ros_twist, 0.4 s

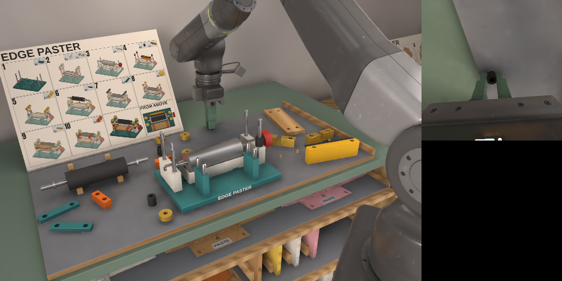R 608 -354 851, 0 0 -100, -73 68 0, 17. Base. Camera 122 483 1319, 44 -76 -48, -87 -49 -4

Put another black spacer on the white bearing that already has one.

twist: {linear: {x: -0.032, y: 0.021, z: 0.101}, angular: {x: 0.00, y: 0.00, z: 0.00}}
gripper: {position: 0.000}
cmd_vel: {linear: {x: 0.000, y: 0.000}, angular: {z: 0.000}}
